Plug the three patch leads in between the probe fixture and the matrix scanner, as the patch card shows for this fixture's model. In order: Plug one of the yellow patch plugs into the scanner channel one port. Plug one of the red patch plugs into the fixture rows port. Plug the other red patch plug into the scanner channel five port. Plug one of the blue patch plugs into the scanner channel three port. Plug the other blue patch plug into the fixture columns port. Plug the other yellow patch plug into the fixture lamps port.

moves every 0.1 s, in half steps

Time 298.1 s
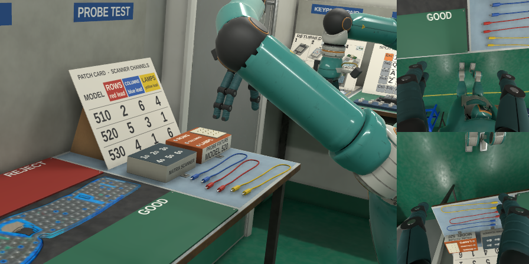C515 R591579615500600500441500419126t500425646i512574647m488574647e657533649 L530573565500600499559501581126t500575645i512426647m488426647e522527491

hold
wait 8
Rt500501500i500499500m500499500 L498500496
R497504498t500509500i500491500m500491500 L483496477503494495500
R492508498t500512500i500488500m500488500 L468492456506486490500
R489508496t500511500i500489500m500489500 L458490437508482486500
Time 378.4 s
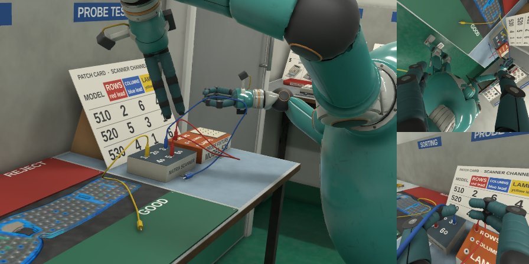C515 R511585655400504496495492600020t500481630i512518630m488518631e631615630 L489546492525582551474455585126t500575645i512426647m488426647e538511423

R503504500510492495500
R504506501522484490500
R504510501536476484500
R506510500544470480500
R506510500547466480500
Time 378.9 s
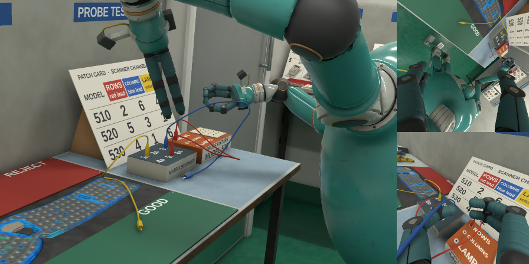C515 R512588655404521480473465590020t500481630i512518630m488518631e632607640 L489546492525582551474455585126t500575645i512426647m488426647e538511423

R503508500548466479500
R503506500547466477500
R503506500546466479500
R503506500543462479500
R503506500543460479500
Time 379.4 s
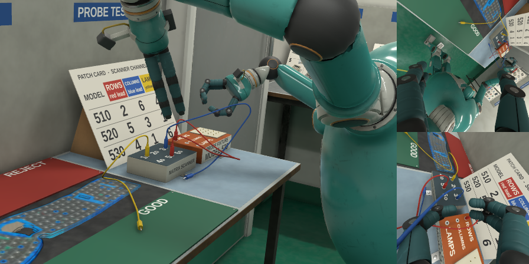C515 R513590654421551465439441553020t500481630i512518630m488518631e626591653 L489546492525582551474455585126t500575645i512426647m488426647e538511423

R501504501541458481500
R501506499540458479500
R501506499540458479500
R501506499541458478500
R501506499541460478500
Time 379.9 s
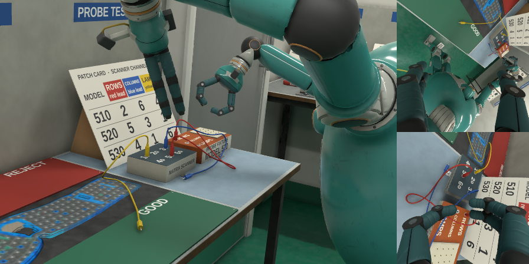C515 R514593654448578465417445499020t500481630i512518630m488518631e613576658 L489546492525582551474455585126t500575645i512426647m488426647e538511423

R500506497540458479500
R501508496540458479500
R501508496539460481500
R501508496533468484500
R503508497525476487500
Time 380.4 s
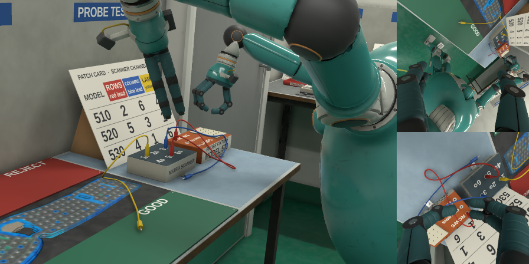C515 R515595653473595481418467454020t500481630i512518630m488518631e602564656 L489546492525582551474455585126t500575645i512426647m488426647e538511423

R503504497514486494500
hold
hold
hold
R490494481501500499500
R479488460504496498500
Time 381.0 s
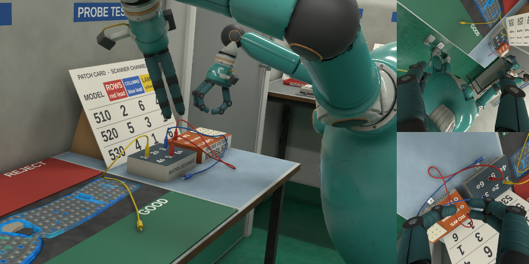C515 R514595651476596484419471449020t500481630i512518630m488518631e599563655 L490546492525582551474455585126t500575645i512426647m488426647e538511423

R466494433510486495500
R457508413515476492500
R454528411521468492500
R458548420523466489500
R471572439523466489500 L500500500
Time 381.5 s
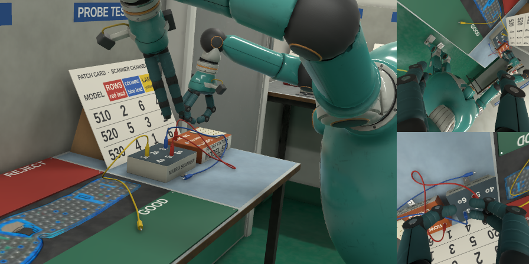C515 R504601630486599495432487428020t500481630i512518630m488518631e584562644 L489546492525582551474455585126t500575645i512426647m488426647e538511423

R482586460521470492500
R492580479515478495500
R498562493508486497500
R500540500
R500522500
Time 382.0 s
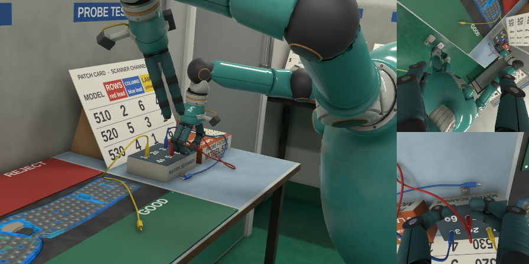C515 R501619625491599506446500416020t500481630i512518630m488518631e579568638 L489546492525582551474455585126t500575645i512426647m488426647e538511423

R500510500
R500506500
hold
hold
hold
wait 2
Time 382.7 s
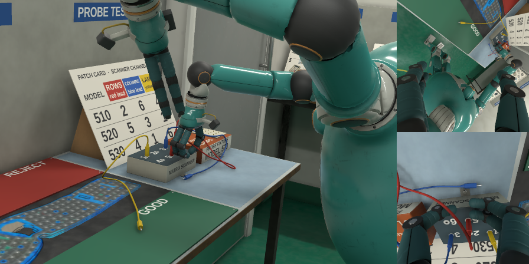C515 R501621624491599505445499416020t500481630i512518630m488518631e580569637 L489546492525582551474455585126t500575645i512426647m488426647e538511423

R500482500
R500464500501498501500
R500446500
R505440497
R522454487
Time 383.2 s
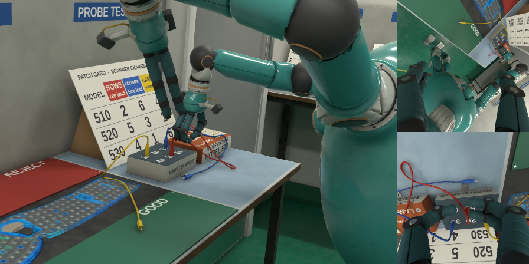C515 R502608624490599506446500416020t500481630i512518630m488518631e579564639 L489546492525582551474455585126t500575645i512426647m488426647e538511423

R544478475501498499500
R555494468e528510525
R555506466500498500500e531514522
R542532473
R525552484499498499500
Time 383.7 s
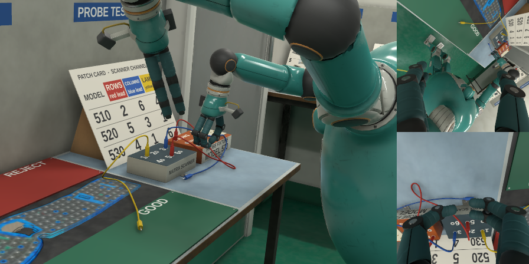C515 R515612616490599507448500415020t500481630i512518630m488518631e587568645 L489546492525582551474455585126t500575645i512426647m488426647e538511423

R510566495499498499500
R500568500500498500500
R488566505500498500500
R477558511500498500500
R466538518
